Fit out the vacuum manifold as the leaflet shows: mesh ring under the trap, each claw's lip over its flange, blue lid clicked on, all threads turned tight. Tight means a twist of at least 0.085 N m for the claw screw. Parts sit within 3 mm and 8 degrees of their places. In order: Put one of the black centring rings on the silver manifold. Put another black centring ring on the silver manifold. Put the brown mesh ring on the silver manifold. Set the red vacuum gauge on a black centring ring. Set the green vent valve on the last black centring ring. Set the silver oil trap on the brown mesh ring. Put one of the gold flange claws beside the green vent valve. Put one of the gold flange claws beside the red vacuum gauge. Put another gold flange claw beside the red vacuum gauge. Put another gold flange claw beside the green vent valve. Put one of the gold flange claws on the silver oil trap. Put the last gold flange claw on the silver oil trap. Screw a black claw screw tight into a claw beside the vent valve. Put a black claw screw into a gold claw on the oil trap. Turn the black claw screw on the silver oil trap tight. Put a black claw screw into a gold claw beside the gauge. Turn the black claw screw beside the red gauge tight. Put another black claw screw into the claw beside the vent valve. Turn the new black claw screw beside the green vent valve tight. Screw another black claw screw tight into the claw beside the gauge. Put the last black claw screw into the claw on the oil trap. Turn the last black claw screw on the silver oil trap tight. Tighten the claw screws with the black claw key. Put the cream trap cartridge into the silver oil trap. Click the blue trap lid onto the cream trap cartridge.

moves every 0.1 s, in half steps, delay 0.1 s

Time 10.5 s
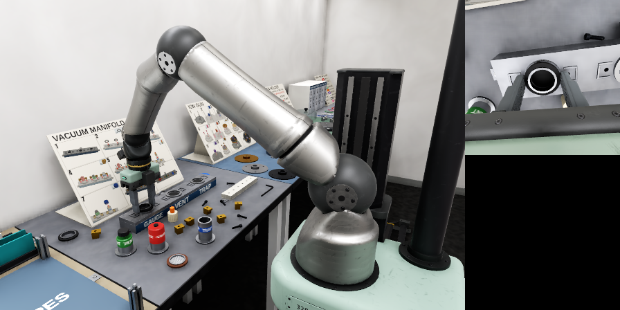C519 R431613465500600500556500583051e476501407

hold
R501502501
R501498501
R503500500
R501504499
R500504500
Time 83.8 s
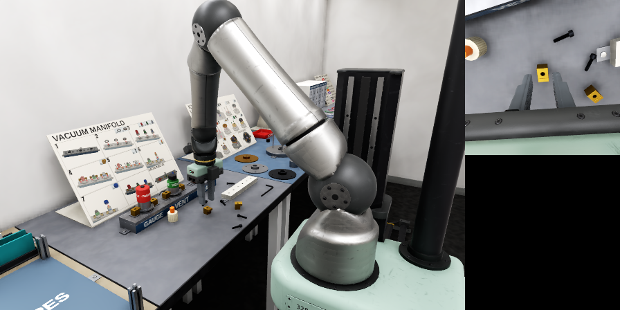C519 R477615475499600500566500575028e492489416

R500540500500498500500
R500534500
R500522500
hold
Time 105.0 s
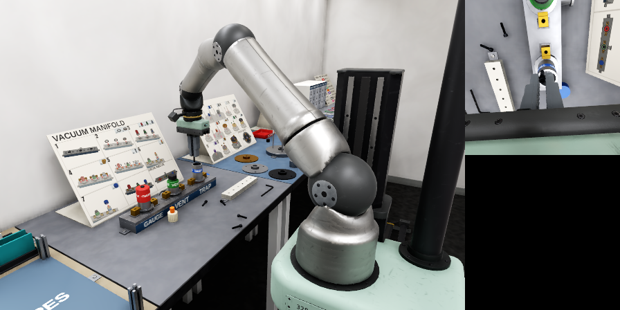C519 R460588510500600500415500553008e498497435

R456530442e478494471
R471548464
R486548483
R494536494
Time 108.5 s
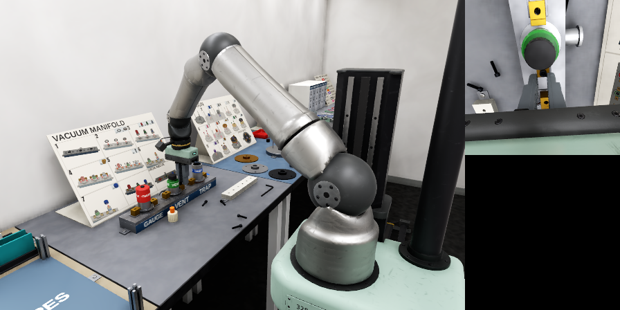C519 R455609504500600500415500553012e492504436

R478502471
R485500467
R500500480
R520500509
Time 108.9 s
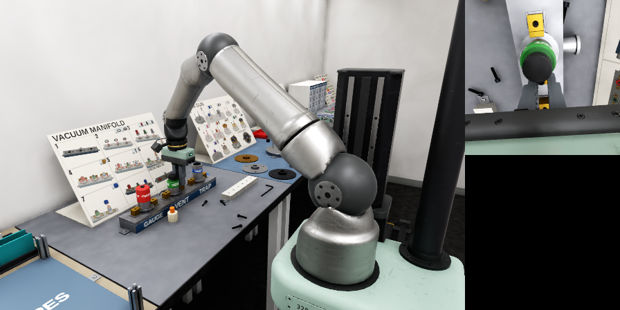C519 R452609499501600500415500553012e491502434

R525500529
R513500529
R495500515
R478500491
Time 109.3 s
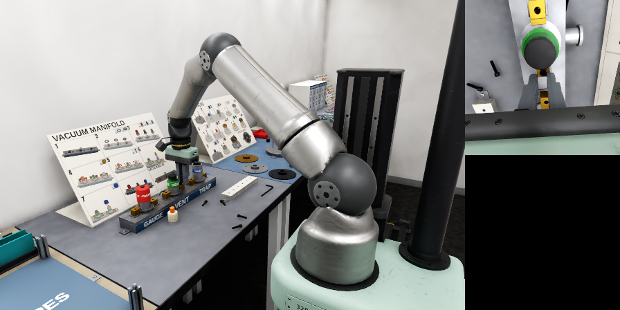C519 R455609504500600500415500553012e492504436

R478500471
R485500464
R500500480
R521500510
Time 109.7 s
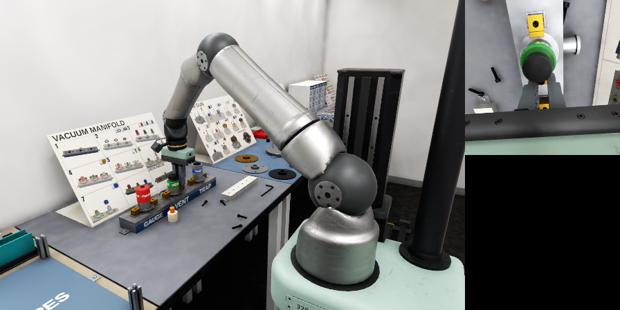C519 R452609499501600500415500553012e491502434

R525498529
R513500529
R495500515
R478500491
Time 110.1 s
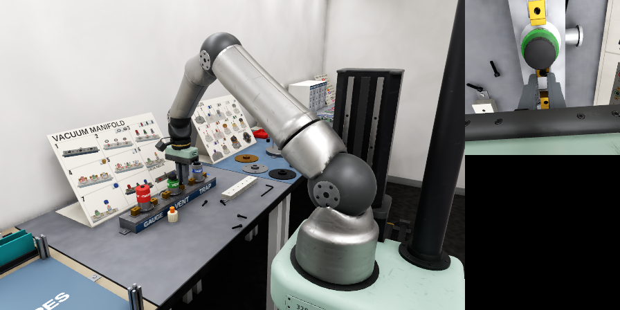C519 R455609504500600500415500553012e493504437

R478500471
R487500466
R500500480
R521500510
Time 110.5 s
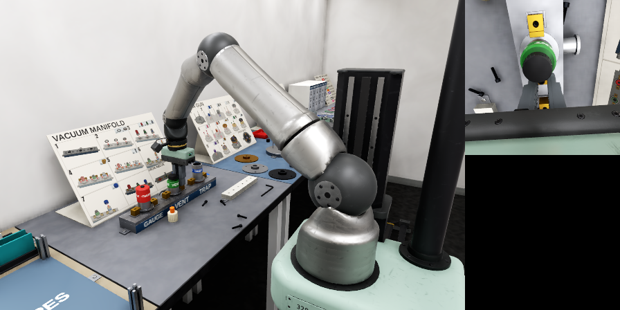C519 R452609499501600500415500553012e492502434

R525500529e507506513
R515500530e498514513
R495500515
R478500491
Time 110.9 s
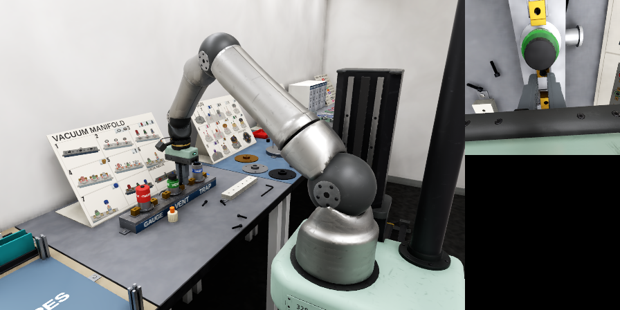C519 R455609504500600500415500553012e492504436

R478500471
R485500464
R499500479
R521500510
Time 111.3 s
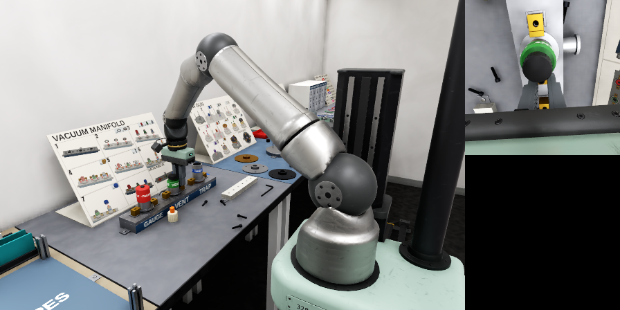C519 R452609499501600500415500553012e491502433

R525498529
R515500530
R494500514
R478500491
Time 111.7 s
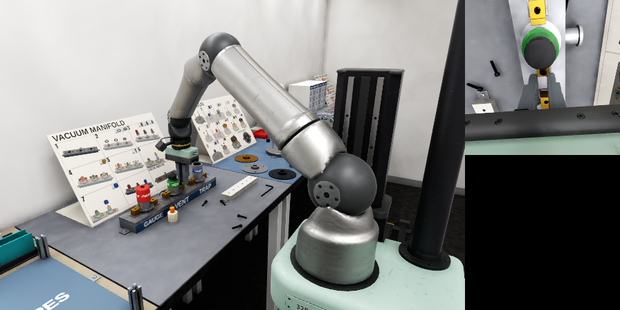C519 R455609504500600500415500553012e492504436

R478500471
R484500466
R500500480
R521500510
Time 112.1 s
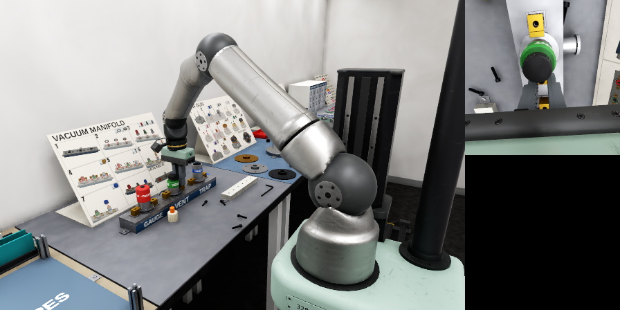C519 R452609499501600500415501553012e491502433

R525500529
R515500530
R495500515
R478500491
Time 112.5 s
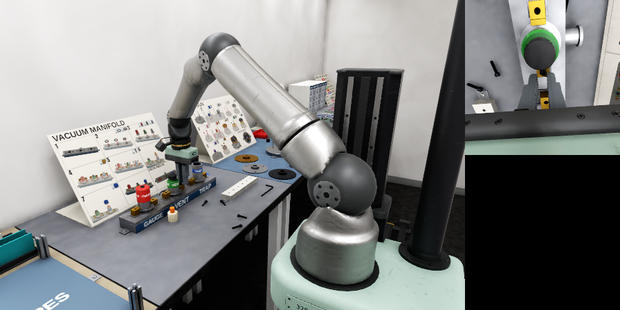C519 R455609504500600500415500553012e492504436

R477500473
R485500464
R492500466
R510500502
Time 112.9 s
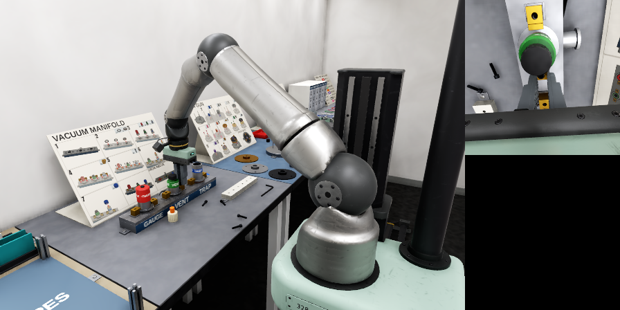C519 R452609499501600501415500553012e491502433

R514500526
R509500521
hold
hold
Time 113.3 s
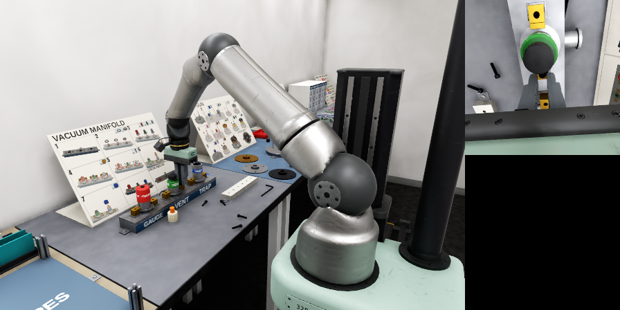C519 R454609502500600500415500553012e492503435

R501484499500498500500
R510470496500492500500
R533472488500474500500
R560482479500454500503
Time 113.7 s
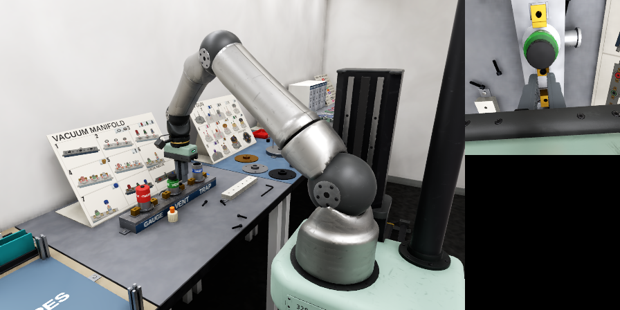C519 R456605501500600500412500548012e495498434

R587490470500434500500
R604498462500418500500
R610508459499414501500
R603518463499420499500e596464514
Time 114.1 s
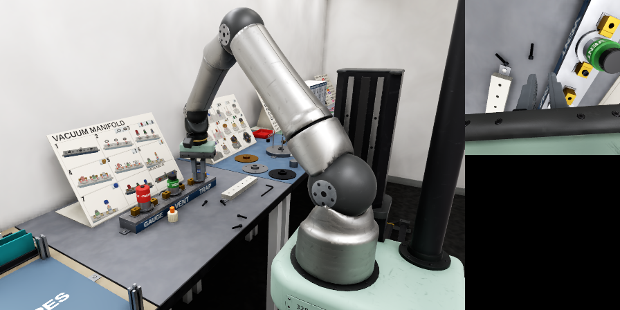C519 R476604494500600500400500496015e511486432

R576542472499440499500e584492536
R547564483500462500500e555516547
R520562492500482500500e527524543
R506544497e512524533
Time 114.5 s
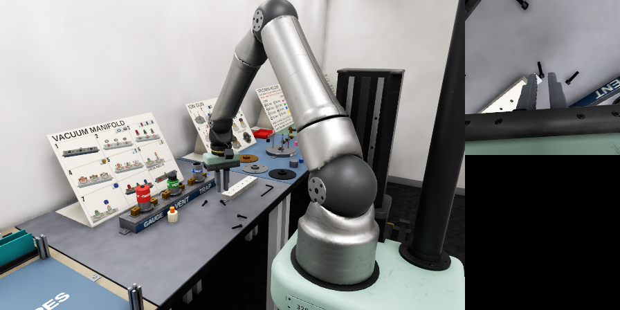C519 R490614489500600500410500457015e524488441

R500522500
hold
hold
R501510501
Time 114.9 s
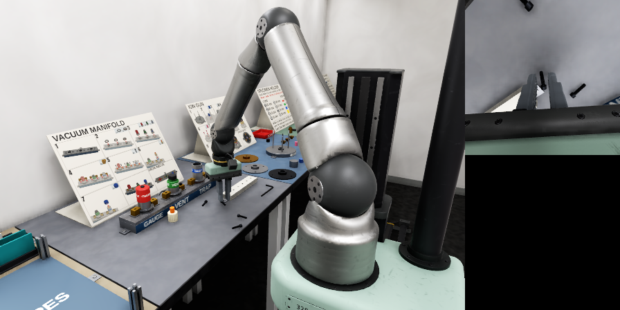C519 R491618489500600500410500457015e525489443

R501520501e505512514
R500524500e507516519
R500520500e505512514
R499512499e503508509
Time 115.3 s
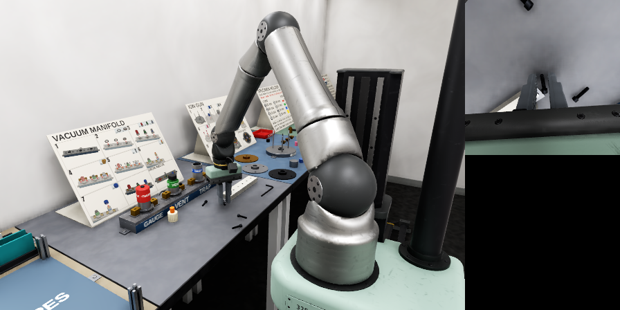C519 R491622489500600500410500457015e526492446

Re501502504
hold
hold
R500500500499498501485
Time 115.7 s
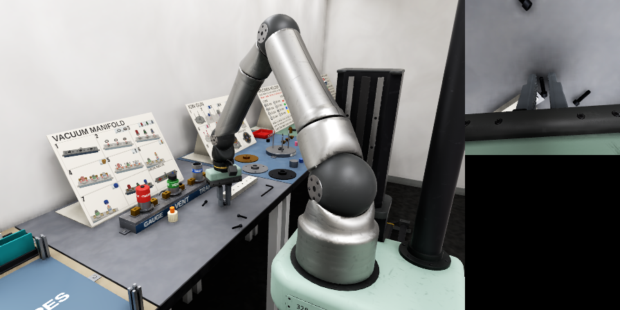C519 R491623489500600500410500457015e526493447

hold
R501500501500500500500
hold
hold
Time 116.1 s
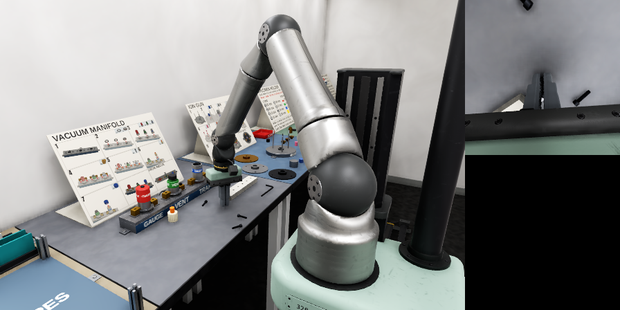C519 R491623489500600500410500456003e526493447

hold
R499498496500508500500
R497496489500518500500
R495496477500532500500
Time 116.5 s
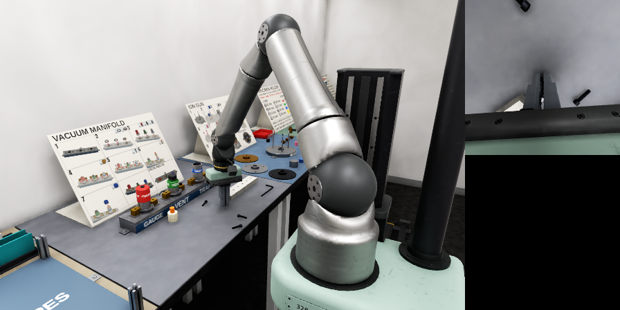C519 R490623488500600500407500462003e526492446

R496498470500548500500
R496500470500554500500
R496500473500548500500
R498502480499534499500
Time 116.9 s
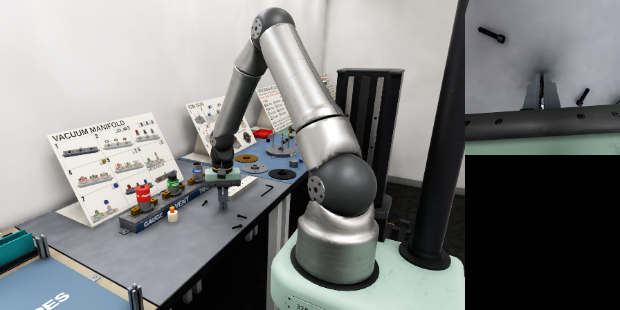C519 R490623481499600500400499499003e521489441

R497504489499518499517
R500504497500508500500
hold
R500500500
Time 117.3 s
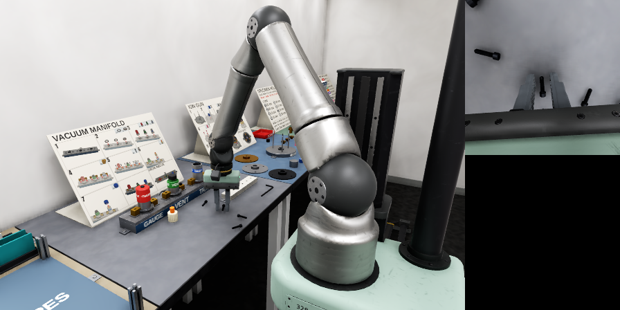C519 R490623480500600500400500508020e520489440

hold
hold
hold
R501498513
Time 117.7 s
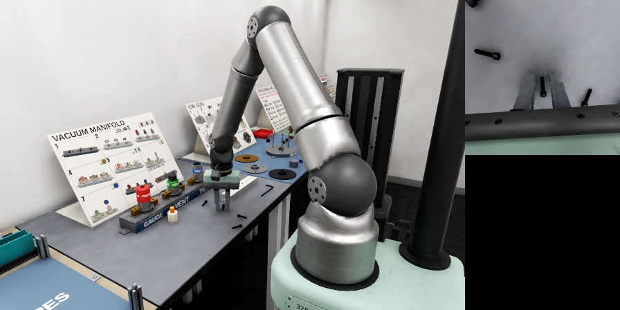C519 R489623480500600500400500508020e520489440

R502496523500502500500
R502500528
R504504527500502500500
R502504517
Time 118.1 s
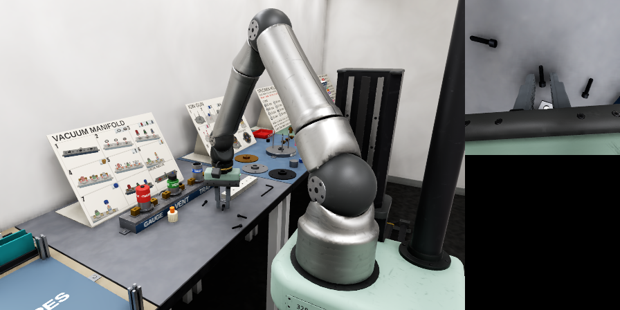C519 R490623485500600500400500509020e520491443

hold
hold
R500500500500500500480
hold
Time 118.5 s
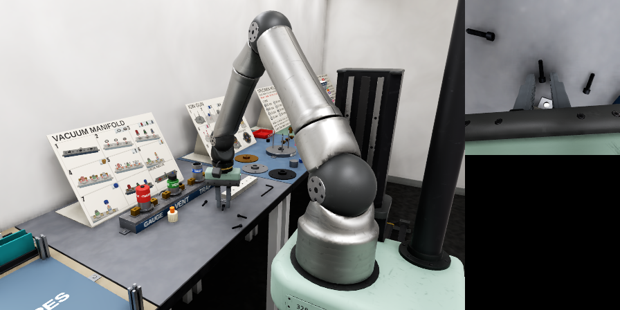C519 R490624486500600500400500509009e521491443

hold
hold
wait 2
R500484500
R500464503
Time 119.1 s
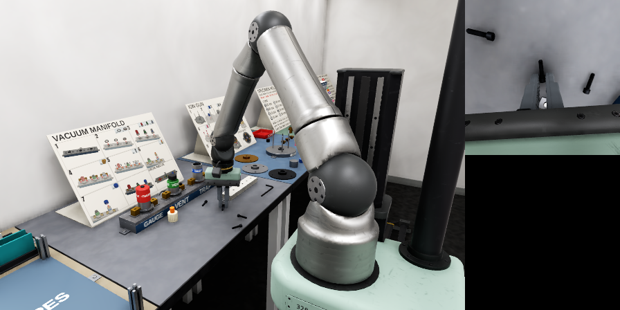C519 R490622486500600500400500509009e521490443

R500448520500504500500
R499442542500510500500
R498458574500518500500
R498482602500522500500
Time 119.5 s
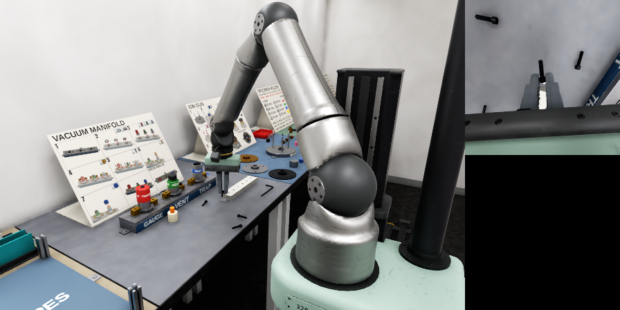C519 R490611495500600500401500517009e523488441

R496498617500524500500
R496500620500526500500
R496500620501528499500
R496502620501528499500
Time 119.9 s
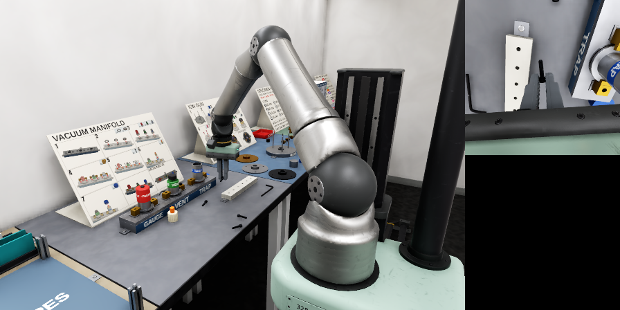C519 R489611522500600499407501536009e521503454

R494504610501524501500
R493510595501522501500
R486524555503516500500
R477538516503510500500
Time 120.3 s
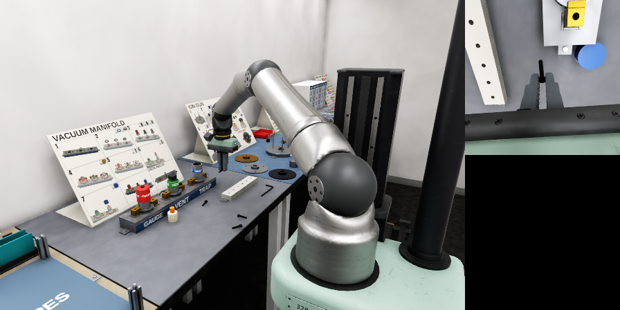C519 R487613541500600499414500551009e518521463

R479536492
R483528483500502500500
R488514481
R490500487
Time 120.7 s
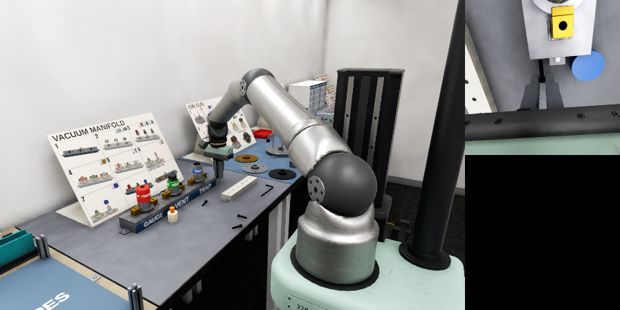C519 R483620539500600500415500553009e515523463

R493484490
R493474490
R488472481
R485476476
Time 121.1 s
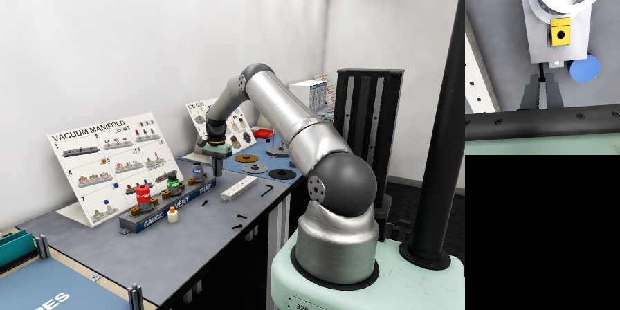C519 R482615537500600501415500553009e515518461

R484484474
R485488478
R492482488
R497472497
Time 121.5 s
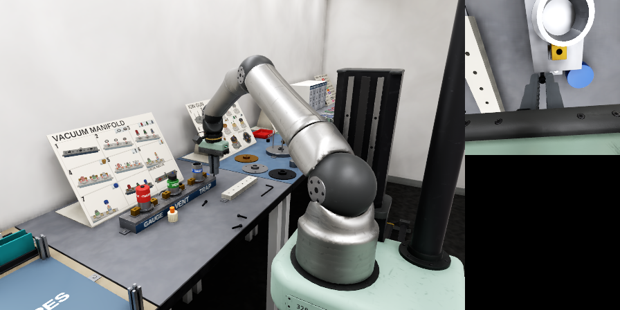C519 R480611533500600500415500553009e514514458

R490458498
R480450494
R465454484
R457466478
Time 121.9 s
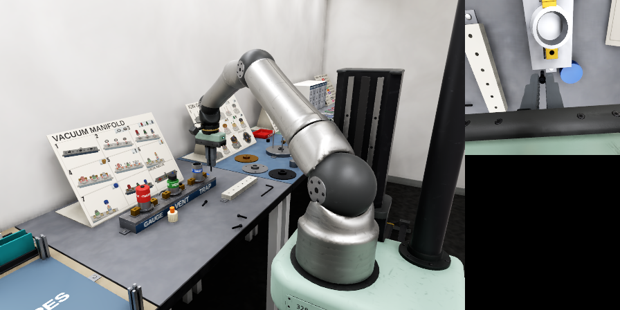C519 R475601531500600500415500553008e513510456

R465484481
R482494490
R493500496
hold
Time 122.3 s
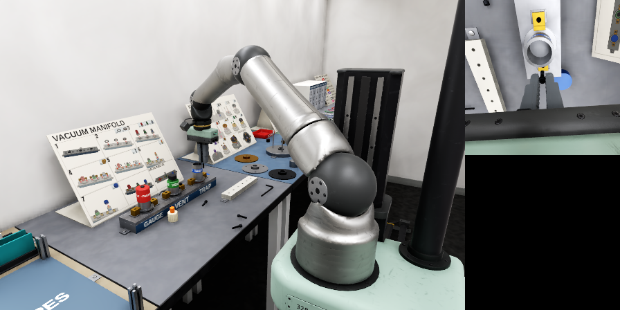C519 R470599528500600500415500553008e511509454

hold
hold
R500510500501500499500
R500522500504500499500
R500532500504500499500
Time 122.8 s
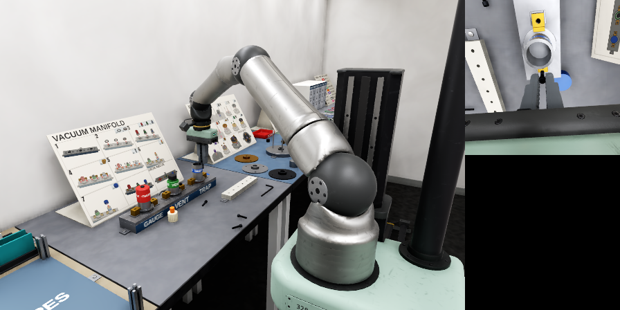C519 R470601528500600501415500553008e510510454

R500534500503500497500
R500532500
R500524500
R500512500
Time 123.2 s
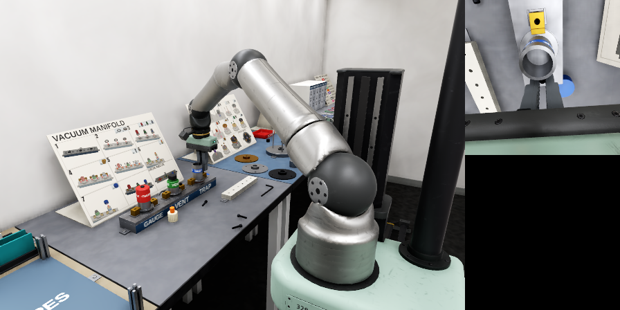C519 R470608528502600502415500553008e509512455

R500504500
hold
hold
R500500500500500500510
R499500499500500500504
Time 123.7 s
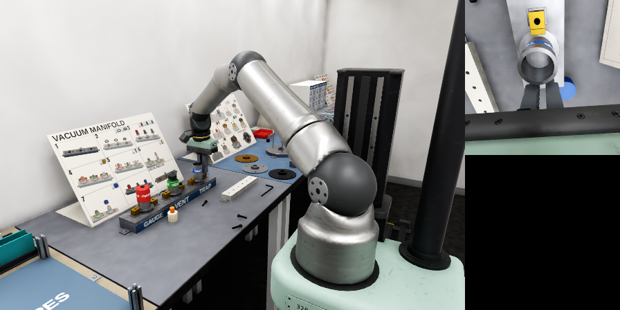C519 R470609528502600503415500553008e509512455

hold
hold
hold
hold
R503500511497500503500
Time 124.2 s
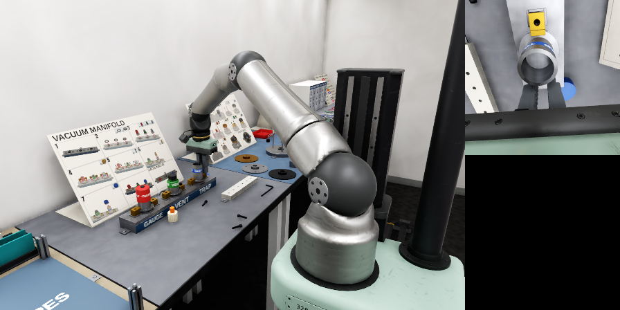C519 R470609528502600503415500553012e509512455

R501500518496500504500
R493502504497500503500
R483500485
R489500477
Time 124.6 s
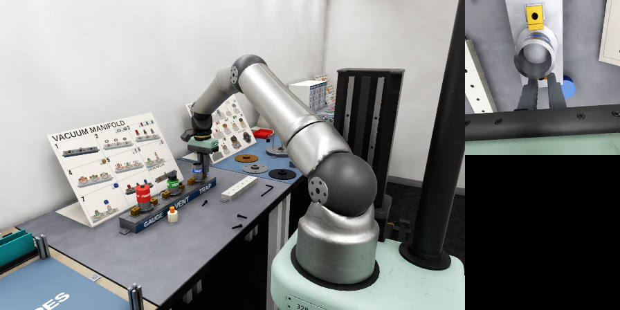C519 R470609528501600500415500553013e509514456

R505500485
R521500508
R525500529
R516500532
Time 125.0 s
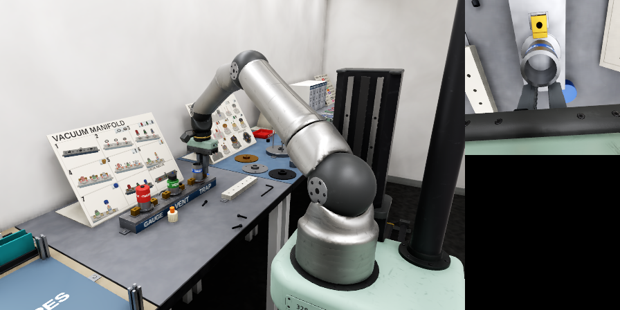C519 R471609529499600500415499553013e511513456

R497500517
R478500491
R477500470
R485500464
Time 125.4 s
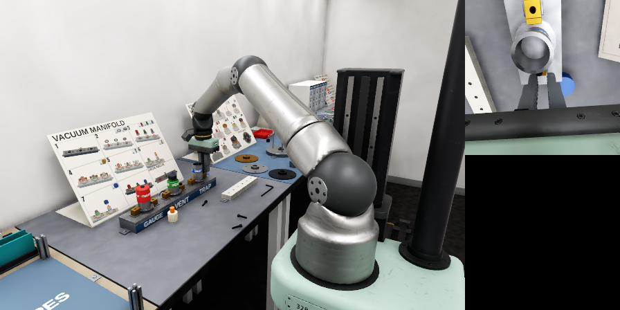C519 R470609529500600500415500553013e509514456

R503500480
R522500509
R526500530
R515500530
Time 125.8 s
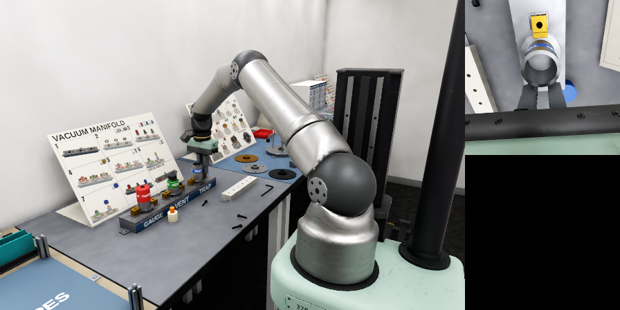C519 R471609529499600501415499552013e511513456

R497500517
R478500491
R478500471
R487500466
